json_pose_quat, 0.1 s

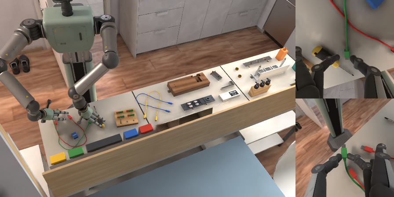R 428 -172 58, -57 35 -75, 50 87 3, 10, tips 0 -15 144, 23 86 142, 0 12 146, -23 77 145. L 511 51 47, -10 17 -98, -56 -82 -9, 25, tips 0 23 145, 23 -102 129, 0 -21 146, -23 -102 129. Base. Camera 1575 116 1558, -61 19 -77, 20 98 7
{"right": {"position": [0.428, -0.172, 0.058], "rotation": [0.341, -0.236, -0.904, -0.106], "gripper": 0.010, "thumb": [0.000, -0.015, 0.144], "index": [0.023, 0.086, 0.142], "middle": [0.000, 0.012, 0.146], "ring": [-0.023, 0.077, 0.145]}, "left": {"position": [0.511, 0.051, 0.047], "rotation": [0.068, -0.952, 0.291, 0.072], "gripper": 0.025, "thumb": [0.000, 0.023, 0.145], "index": [0.023, -0.102, 0.129], "middle": [0.000, -0.021, 0.146], "ring": [-0.023, -0.102, 0.129]}, "base": [0.000, 0.000, 0.000]}

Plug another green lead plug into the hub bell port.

{"right": {"position": [0.429, -0.172, 0.058], "gripper": 0.000, "thumb": [0.000, 0.001, 0.138], "index": [0.023, 0.088, 0.140], "middle": [0.000, -0.012, 0.134]}, "left": {"index": [0.023, -0.103, 0.129], "ring": [-0.023, -0.103, 0.129]}}
